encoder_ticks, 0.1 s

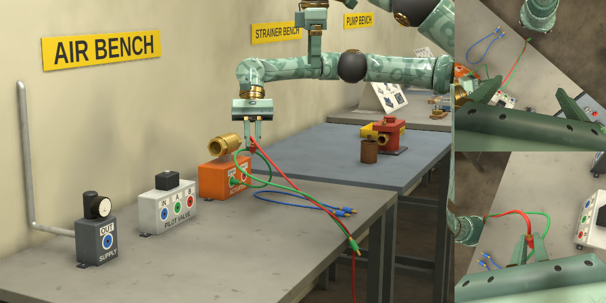R joints 101 25 -101 45 -80 95 -105, 628 -175 1073, -2 50 -86, 100 5 0, 14. L joints 136 -1 -105 54 -94 128 -171, 482 -3 1304, 0 0 -100, 0 100 0, 110. Torso joints 359. Base. Camera 584 1553 1434, 6 -97 -22, -100 -6 -1
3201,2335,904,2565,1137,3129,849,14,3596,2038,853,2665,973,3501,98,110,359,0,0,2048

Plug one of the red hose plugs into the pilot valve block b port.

3201,2335,905,2565,1138,3130,849,0,3596,2037,853,2665,973,3501,98,110,359,0,0,2048
